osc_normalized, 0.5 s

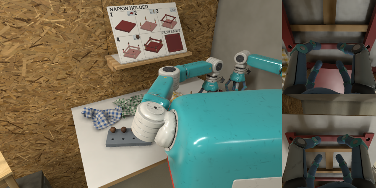R 561 -286 71, 0 1 -100, -93 36 0, 50, tips 0 -31 123, 32 0 123, 0 32 123, -32 0 123. L 476 -92 66, -1 0 -100, -36 -93 0, 50, tips 0 31 123, 31 0 123, 0 -32 123, -32 0 123. Base. Camera -369 307 603, 87 -2 -49, -4 -100 -4

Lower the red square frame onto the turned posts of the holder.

[-0.003, -0.009, -0.217, -0.008, 0.010, 0.013, 0.21, 0.000, 0.000, 0.000, 0.000, 0.000, 0.000, 0.000, 0.000, 0.000, 0.000, 0.000, 0.000, -0.010, 0.018, -0.206, 0.000, 0.000, 0.000, 0.22, 0.000, 0.000, 0.000, 0.000, 0.000, 0.000, 0.000, 0.000, 0.000, 0.000, 0.000, 0.000, 0.000, 0.000, 0.000]
